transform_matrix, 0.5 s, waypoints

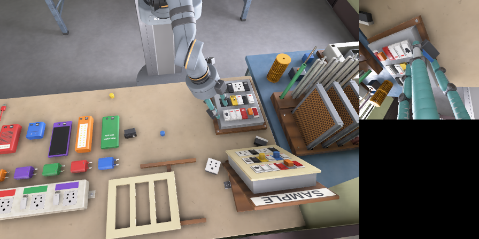R 656 163 79, 4 40 -92, 33 -87 -36, 52. Base. Camera 1080 -36 773, -49 7 -87, 13 99 1
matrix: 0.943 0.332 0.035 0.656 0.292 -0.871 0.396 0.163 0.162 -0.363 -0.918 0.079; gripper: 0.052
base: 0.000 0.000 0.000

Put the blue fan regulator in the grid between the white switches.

matrix: 0.998 0.068 -0.002 0.620 0.029 -0.391 0.920 0.262 0.062 -0.918 -0.392 0.116; gripper: 0.044
